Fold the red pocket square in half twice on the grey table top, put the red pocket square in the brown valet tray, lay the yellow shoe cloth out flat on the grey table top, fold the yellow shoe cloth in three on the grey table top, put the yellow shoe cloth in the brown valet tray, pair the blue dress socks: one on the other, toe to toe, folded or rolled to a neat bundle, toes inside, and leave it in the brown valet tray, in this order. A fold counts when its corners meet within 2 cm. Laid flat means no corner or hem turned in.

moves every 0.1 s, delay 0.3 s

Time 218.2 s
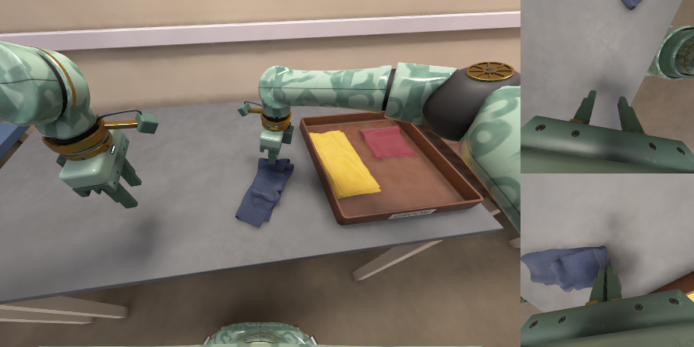C552 R509607346500600499525501597003e567534306 L438580301500600500522500402040e375521267 E500552

R501505502500500500519
R502502503
R501503504501500500516
R502502505
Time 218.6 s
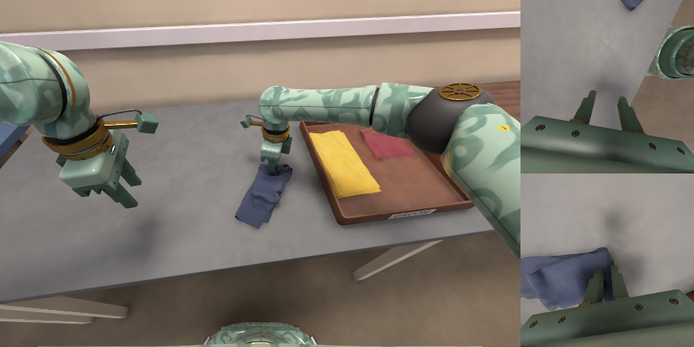C552 R509616347500600499525501597016e565540306 L438580301500600500522500402040e375521267 E500552

R501500503500500500512
R501493502
R500484499501500500511
R500478498
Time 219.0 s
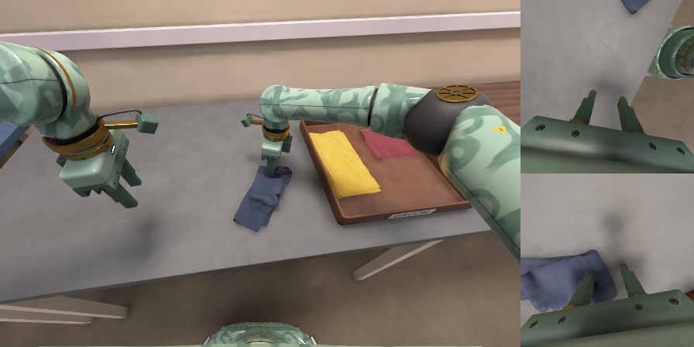C552 R510616349500600500525500597047e564540306 L438580301500600500522500402040e375521267 E500552

R500478497
R499486498
hold
R500499500
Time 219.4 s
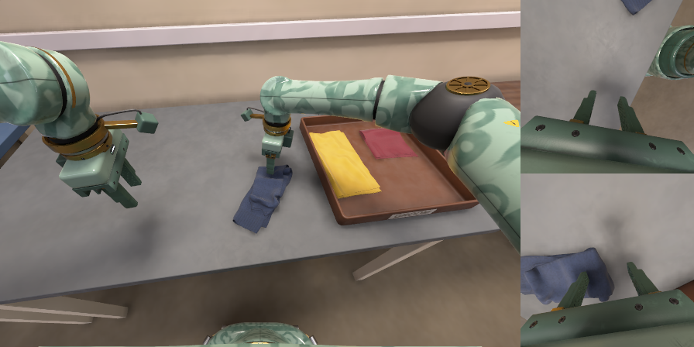C552 R510611349500600500525500597070e565537306 L438580301500600500522500402040e375521267 E500552

hold
hold
hold
R495513487496500501505
R492525477492500502500
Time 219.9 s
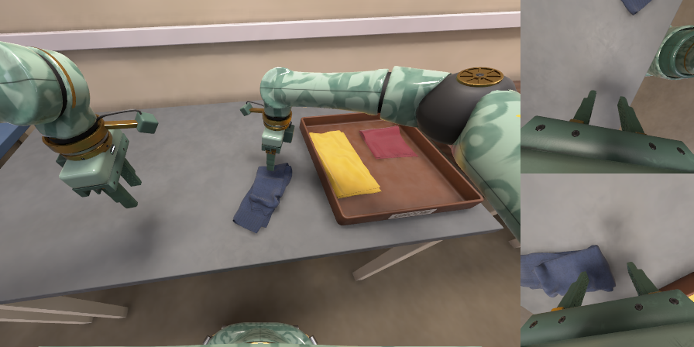C552 R510607349500600500525500597070e566535306 L438580301500600500522500402040e375521267 E500552

R494526482
R498519494498500501500
R500511499
hold
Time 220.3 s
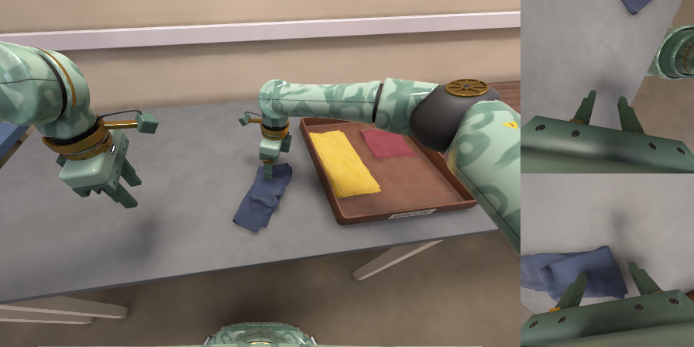C552 R508614343498600493525507597075e565538306 L438580301500600500522500402040e375521267 E500552

R500503499500500500485
hold
hold
R501503501501500499497
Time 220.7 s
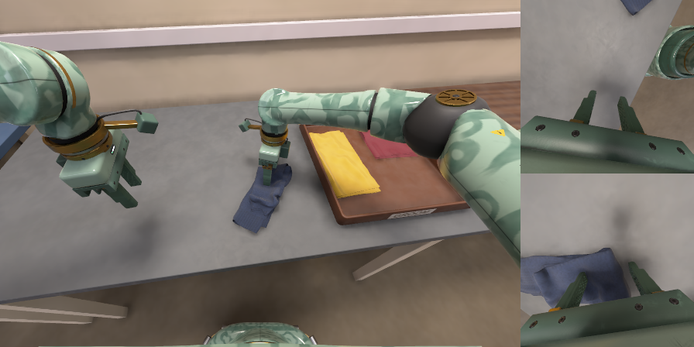C552 R507617343498600492525508597075e565542306 L438580301500600500522500402040e375521267 E500552

hold
hold
R501503501501500500490
R501503501501500500490
